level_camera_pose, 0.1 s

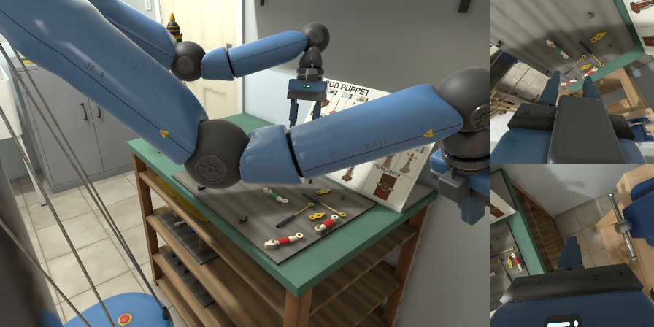R 361 309 433, 42 88 21, 44 0 -90, 0. L 152 313 818, -8 97 -25, 95 0 -32, 47. Base. Camera 520, 0 45 89, 100 0 0
R590577358542588521544500410000 L538578455492597475595500468047 B500500500

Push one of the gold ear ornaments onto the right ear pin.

R590579358 L538580455
